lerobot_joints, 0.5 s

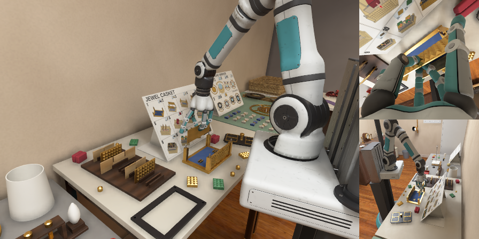R joints 34 12 127 0 40 163, 403 -231 141, 2 -2 -100, -96 29 -3, 5, tips 0 -11 146, 95 -31 143, 7 8 147, -6 8 146, -89 -29 145. Torso joints 665. Base. Camera 144 663 518, 35 -87 -35, -92 -38 5
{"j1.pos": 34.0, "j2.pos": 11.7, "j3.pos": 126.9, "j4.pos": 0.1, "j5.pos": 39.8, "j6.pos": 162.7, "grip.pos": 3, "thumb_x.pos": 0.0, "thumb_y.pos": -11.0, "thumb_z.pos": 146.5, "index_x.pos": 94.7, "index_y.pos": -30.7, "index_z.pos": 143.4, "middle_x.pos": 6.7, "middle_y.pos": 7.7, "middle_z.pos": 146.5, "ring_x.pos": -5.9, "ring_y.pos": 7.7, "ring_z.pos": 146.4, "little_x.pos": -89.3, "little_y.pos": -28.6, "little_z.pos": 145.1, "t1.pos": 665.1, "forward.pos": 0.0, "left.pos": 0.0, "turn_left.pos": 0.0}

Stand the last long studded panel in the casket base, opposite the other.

{"j1.pos": 34.2, "j2.pos": 13.6, "j3.pos": 128.2, "j4.pos": 0.7, "j5.pos": 35.6, "j6.pos": 162.0, "grip.pos": 0, "thumb_x.pos": 3.0, "thumb_y.pos": 8.0, "thumb_z.pos": 133.5, "index_x.pos": 99.9, "index_y.pos": -32.8, "index_z.pos": 139.3, "middle_x.pos": 0.0, "middle_y.pos": -5.2, "middle_z.pos": 137.6, "ring_x.pos": 1.2, "ring_y.pos": -9.3, "ring_z.pos": 134.4, "little_x.pos": -89.0, "little_y.pos": -28.5, "little_z.pos": 145.3, "t1.pos": 665.3, "forward.pos": 0.0, "left.pos": -0.2, "turn_left.pos": 0.0}
